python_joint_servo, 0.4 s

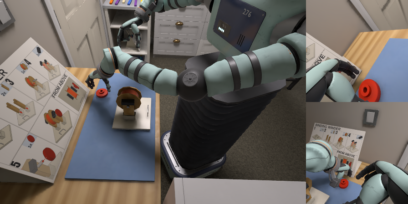R joints 21 64 -17 144 67 -89 125, 403 -192 202, 20 58 -79, 93 -37 -3, 40, tips 13 3 105, 13 75 105, 5 37 62. L joints 70 -1 -57 49 57 -63 44, 552 -151 47, 0 0 -100, -80 59 0, 66, tips 13 0 105, 20 -79 105, 5 -79 105. Torso joints 310. Base. Camera 540 411 548, -26 -61 -75, -93 36 4
right.servo_j([0.373, 1.113, -0.295, 2.510, 1.174, -1.558, 2.179])
right.gripper.move(0.040)
right.move_thumb(0.013, 0.003, 0.105)
right.move_index(0.013, 0.075, 0.105)
right.move_middle(0.005, 0.037, 0.062)
left.servo_j([1.226, -0.020, -1.001, 0.860, 0.990, -1.098, 0.768])
left.gripper.move(0.066)
left.move_thumb(0.013, 0.000, 0.105)
left.move_index(0.020, -0.079, 0.105)
left.move_middle(0.005, -0.079, 0.105)
torso.move(0.310)
base.move(0.000, 0.000, 0.000)

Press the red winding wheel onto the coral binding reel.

right.servo_j([0.374, 1.110, -0.300, 2.510, 1.171, -1.560, 2.181])
right.move_index(0.013, 0.076, 0.105)
left.servo_j([1.223, -0.022, -1.002, 0.856, 0.987, -1.093, 0.766])
left.move_thumb(0.013, 0.000, 0.104)
